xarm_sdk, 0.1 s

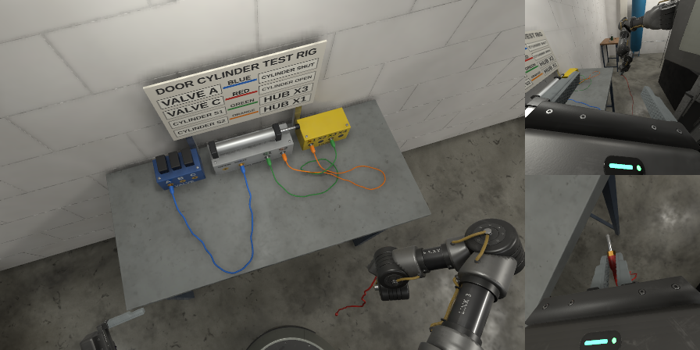R 242 -535 899, 16 -42 -89, -94 -35 0, 13. L 488 94 1242, -27 -96 -10, -91 29 -30, 110. Base. Camera 388 -160 2052, 28 -20 -94, -62 -79 -1
right.set_servo_cartesian([242.0, -535.3, 899.3, -179.8, -26.8, -69.7])
right.set_gripper_position(104)
left.set_servo_cartesian([487.7, 93.7, 1242.0, -108.7, -71.3, -177.7])
left.set_gripper_position(850)
base.move(0.0, 0.0, 0.0)

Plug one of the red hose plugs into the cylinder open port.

right.set_servo_cartesian([282.7, -528.4, 934.3, -180.0, -27.5, -59.6])
right.set_gripper_position(3)
left.set_servo_cartesian([488.3, 93.7, 1241.7, -108.8, -71.3, -177.6])
